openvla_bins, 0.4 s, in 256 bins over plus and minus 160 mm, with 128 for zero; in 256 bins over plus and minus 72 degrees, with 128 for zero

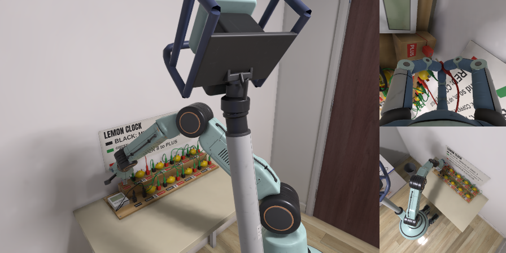R -335 232 1097, -33 41 85, -33 -89 31, 8, tips 0 -12 131, 11 5 132, -11 5 132. Base. Camera 697, -4 -94 -34

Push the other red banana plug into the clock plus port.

128 130 128 127 128 128 0 128 128 128 128 128 128 128 128 128 128 128 128
